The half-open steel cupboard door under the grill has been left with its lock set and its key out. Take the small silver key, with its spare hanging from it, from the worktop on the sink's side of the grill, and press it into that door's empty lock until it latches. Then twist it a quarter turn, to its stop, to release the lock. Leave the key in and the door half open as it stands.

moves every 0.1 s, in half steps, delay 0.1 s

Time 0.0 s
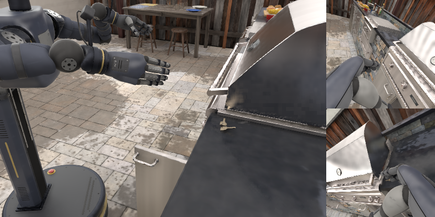C529 R492558415535537586592501462096t515488623i521606624m504606625r487607622l472604602e377545356 L479566553576553461454501411096t515512623i521394624m504394625r487393622l472396602e416587612

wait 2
Ri501500500r500489501l500498501
Ri502500500m501500500r500458494l502476507
Rm502500500r502436467l506446496
Rm502500500r503447447l507438468
Ri501500500r502475452l504460454
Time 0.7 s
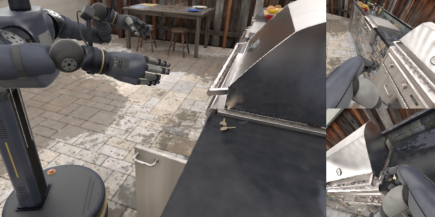C529 R492558415535537586592501462096t515488623i523605624m505606625r488565615l474579609e377545356 L479566553576553461454501411096t515512623i521394624m504394625r487393622l472396602e416587612

hold
Rl501500485
Rr500500498l501500497
R506504500506500502500l501500498
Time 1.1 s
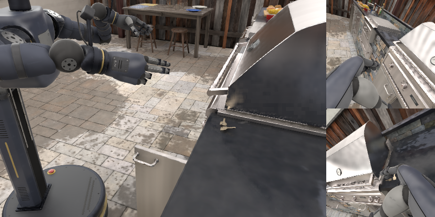C529 R492558415535537586592501462096t515488623i524605624m506606625r490540567l478539563e377545356 L479566553576553461454501411096t515512623i521394624m504394625r487393622l472396602e416587612

R514512501518500503500
R526524501532500507500l500500498
R538532500541500512500l500500498
R542536504547500516500
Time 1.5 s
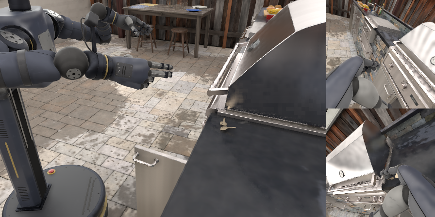C529 R496561416534524591592512463096t515488623i524605624m506606625r490540567l479539561e382551355 L479566553576553461454501411096t515512623i521394624m504394625r487393622l472396602e416587612

R542536508549500518500
R540534510549500522500
R539532512547502526500
R537532516545502530500
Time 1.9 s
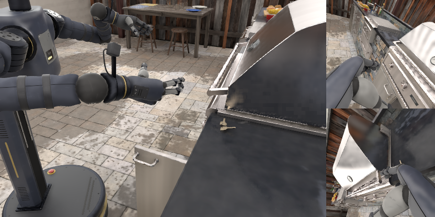C529 R505568417532494594588537472096t515488623i524605624m506606625r490540567l478539560e392558356 L479566553576553461454501411096t515512623i521394624m504394625r487393622l472396602e416587612

R535530518543504532500
R531528519540506534500
R529526521538506536500
R529524523534506538500
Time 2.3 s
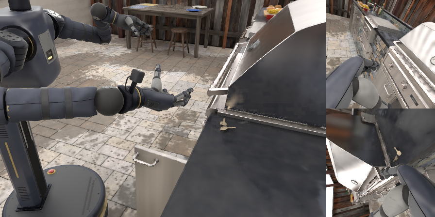C529 R512573421538476589577561484096t515488623i524605624m506606625r490540567l478539560e399561357 L479566553576553461454501411096t515512623i521394624m504394625r487393622l472396602e416587612

R529524523532508540500
R525522521530510541500
R523520521530512543500
R521520521528512543500
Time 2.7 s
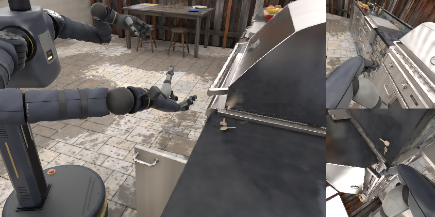C529 R519578425551467580556583498096t515488623i524605624m506606625r490540567l478539560e406563359 L479566553576553461454501411096t515512623i521394624m504394625r487393622l472396602e416587612

R519520523526514545500
R519520521522516547500e533462514 Le500498500
R517518517520516547500e533458516
R517516515518518549500
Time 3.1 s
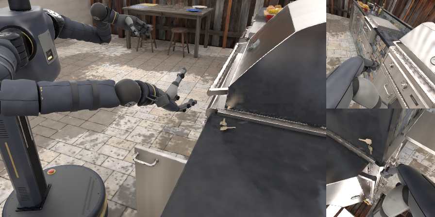C529 R524583430571475566523597513096t515488623i524605624m506606625r490540567l478539560e415555362 L479566553576553462454501411096t515512623i521394624m504394625r487393622l472396602e416587613

R515518513516520549500
R516516511514520549500
R514516509512520549500
R514516507510522548500
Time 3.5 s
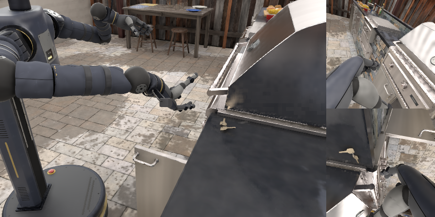C529 R528587432584496553490597523096t515488623i524605624m506606625r490540567l478539560e422548366 L479566553576553461454501411096t515512623i521394624m504394625r487393622l472396602e416587613

R516516505508524548500
R516518501504524548500
R514518499502524546500e544462542
R516518495500524546500e546466546
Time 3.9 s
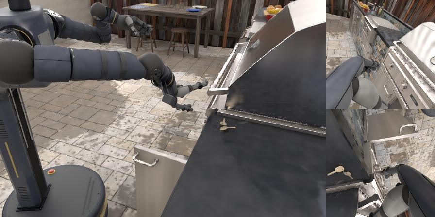C529 R531591432589522540465588531096t515488623i524605624m506606625r490540567l478539560e429543372 L479566553576553461454501411096t515512623i521394624m504394625r487393622l472396602e416587613

R516518491496524546500e550478550
R517520489492526548500e552496552
R519522485490526546500
R519524481488524545500
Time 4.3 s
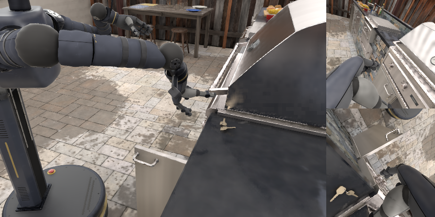C529 R535597429580557521440570538096t515488623i524605624m506606625r490540567l478539560e442538385 L479566553576553462454501411096t515512623i521394624m504394625r487393622l472396602e416587613

R519524479484524543500
R515518485487518531500
R506508492493508514500
R500500496
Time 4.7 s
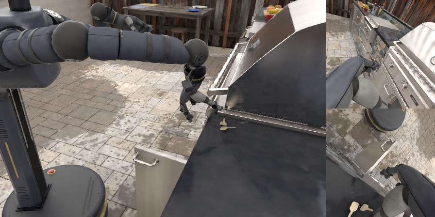C529 R538603425564576505429557542096t515488623i524605624m506606625r490540567l478539560e451539397 L479566553576553462454501411096t515512623i521394624m504394625r487393622l472396602e416587612

hold
hold
hold
R510508498
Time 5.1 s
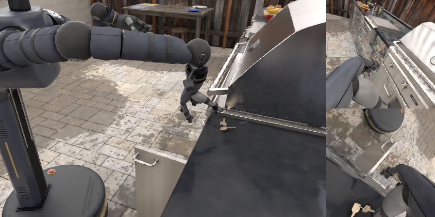C529 R537603424563577504429556542096t515488623i524605624m506606625r490540567l478539560e451539398 L479566553576553461454501411096t515512623i521394624m504394625r487393622l472396602e416587612

R516514497500502502500
R520522495498502504500
R524526497498500504500
R524532497498502504500
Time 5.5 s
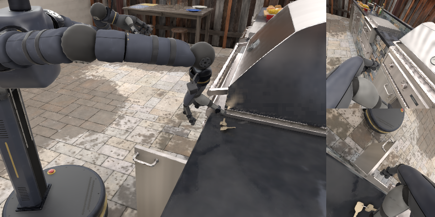C529 R541606424562578503428555542096t515488623i524605624m506606625r490540567l478539560e455544404 L479566553576553462454501411096t515512623i521394624m504394625r487393622l472396602e416587613

R520532495498502506500
R516530495498502506500
R510530498496502504500
R506528498
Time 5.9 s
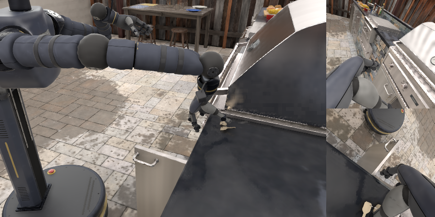C529 R545613423559581501426553542096t515488623i524605624m506606625r490540567l478539560e460552413 L479566553576553462454501411096t515512623i521394624m504394625r487393622l472396602e416587613

R504524498
R502520498
R500516500
R500510500
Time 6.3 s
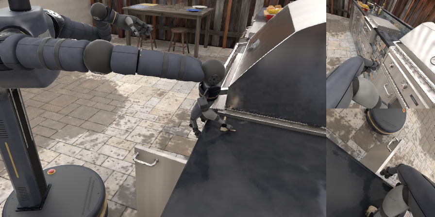C529 R546618422558581500426553542096t515488623i524605624m506606625r490540567l478539560e461554414 L479566553576553461454501411096t515512623i521394624m504394625r487393622l472396602e416587613

R500508500
R498508500r500501500
R494506502
R490506504
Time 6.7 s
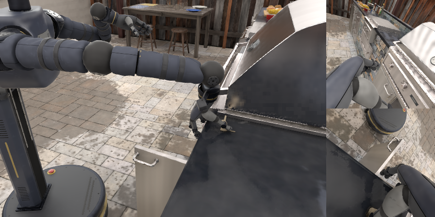C529 R545619423559581500427553542096t515487623i524605624m506606625r490540566l478539560e460555414 L479566553576553461454501411096t515512623i521394624m504394625r487393622l472396602e416587613

R484504505t501503501
R476502507
R472500509500500500500t501506502
R471502511
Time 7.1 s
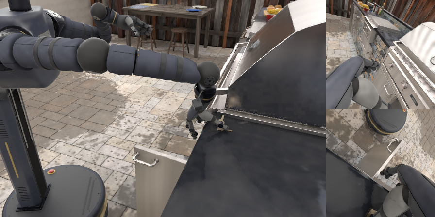C529 R541619424559581500427554542096t514485622i524605624m506606625r490540566l478539560e457550405 L479566553576553461454501411096t515512623i521394624m504394625r487393622l472396602e416587613

R473502511500500500500t501506502
R478502509t502506502
R480502507t502506502
R486502505e491502484
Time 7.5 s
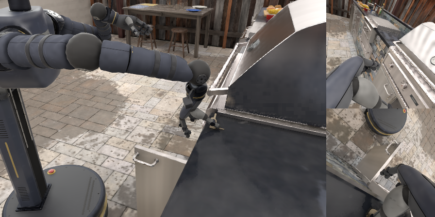C529 R536619426560580499427555541096t514486622i524605624m506606625r490540566l478539560e454546400 L479566553576553461454501411096t515512623i521394624m504394625r487393622l472396602e416587613

R490504504t502507502
hold
R500502500500500500500
Rt503507502
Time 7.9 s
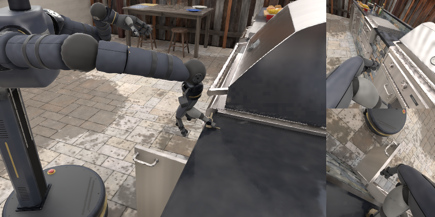C529 R534619427560580499427555541096t514486622i524605624m506606625r490540566l478539560e453546398 L479566553576553461454501411096t515512623i521394624m504394625r487393622l472396602e416587613

hold
R500504498
Rt502506502
hold
Rt502507502
hold
R500498498
R498490498t502510503i500497501m500498500
